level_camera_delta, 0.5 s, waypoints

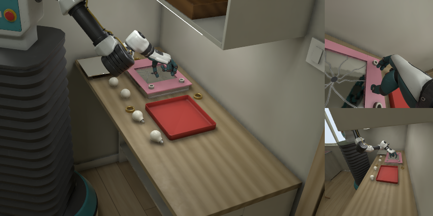R 65 944 1716, 18 98 1, 98 -18 10, 55, tips 15 12 124, 24 81 125, 6 82 125, -10 40 66, -21 39 59. Base. Camera 1033, 3 55 83, 100 -6 0

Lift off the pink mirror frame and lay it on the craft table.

R369514544504459485505t500498500i500503500m500502500r500500500l500500500 B500500500
